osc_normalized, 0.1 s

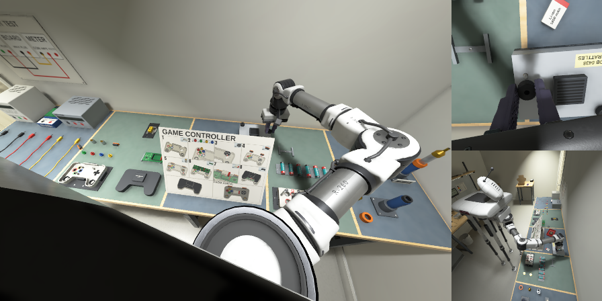R 811 4 112, 0 0 -100, -41 91 0, 22. Base. Head 21 54. Camera 239 26 658, 56 21 -80, 35 -94 0

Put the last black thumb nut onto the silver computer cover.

[0.000, 0.000, 0.000, 0.000, 0.000, 0.000, 0.77, 0.000, 0.000, 0.000, 0.000, 0.000]
